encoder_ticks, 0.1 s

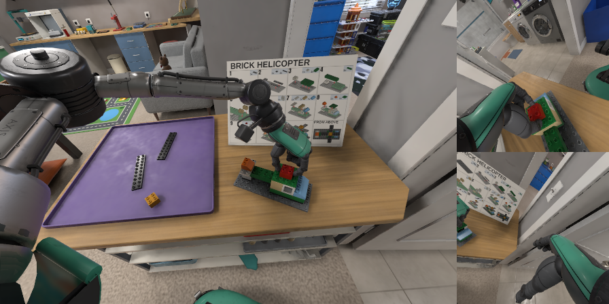R joints 76 79 -13 128 -89 107 -137, 390 -303 357, 0 0 -100, 100 -1 0, 96, tips 15 -12 123, 21 106 124, 4 106 125, -13 107 122, -28 104 102. L joints 114 37 -109 99 125 -48 -49, 484 11 96, 0 -1 -100, 9 100 -1, 19, tips 15 -24 124, 15 -69 126, 7 -45 63, -10 -42 56, -22 -42 51. Torso joints 167. Base. Camera 180 32 459, 63 30 -71, 36 -93 -8
2918,2949,1901,3510,1035,3267,489,96,15,-12,123,21,106,124,4,106,125,-13,107,122,-28,104,102,3343,2474,809,3178,3466,1501,1489,19,15,-24,124,15,-69,126,7,-45,63,-10,-42,56,-22,-42,51,167,0,0,2048

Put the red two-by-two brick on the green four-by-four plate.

2917,2949,1901,3510,1035,3267,489,96,15,-12,123,21,106,124,4,106,125,-13,107,122,-28,104,102,3341,2475,808,3178,3466,1502,1488,23,15,-20,124,15,-71,126,7,-45,63,-10,-43,56,-21,-42,51,167,0,0,2048
